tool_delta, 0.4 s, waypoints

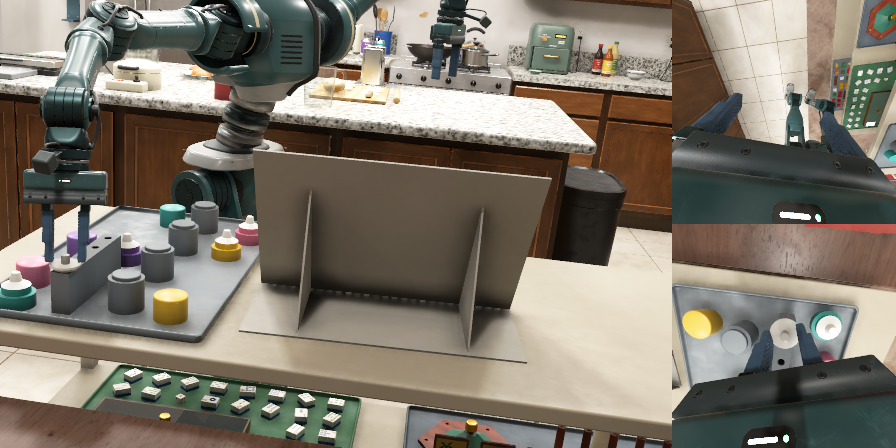R -361 402 1062, 4 98 -21, -98 -1 -21, 34. L 288 184 1960, 0 100 0, -47 0 -88, 110. Base. Camera 494, 2 29 96, 100 -8 0

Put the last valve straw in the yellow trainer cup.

R500500500500500500466 L500500500 B500500500
